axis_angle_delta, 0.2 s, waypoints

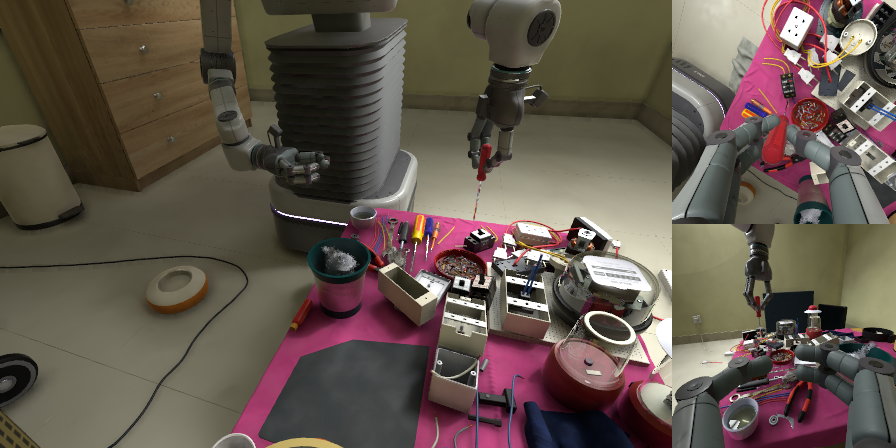R 439 89 446, 17 98 0, 98 -17 0, 21, tips 0 -20 129, 12 18 130, -12 19 130. L 408 414 479, -12 -3 -99, 86 49 -12, 4, tips 0 9 144, 12 -12 146, -12 -11 146. Camera 1080 348 750, -79 -29 -55, -32 95 -4

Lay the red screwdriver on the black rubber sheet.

right position: 0.0 0.0 0.0; gripper: 2.2; thumb: 0.0 0.0 0.0; index: 0.0 0.0 0.0; middle: 0.0 0.0 0.0
left position: 1.2 -0.6 1.2; rotation: 0.20 0.14 0.97 14.9; gripper: 0.0; thumb: 0.0 -1.5 -0.8; index: 0.0 1.2 -0.5; middle: 0.0 1.4 -0.6
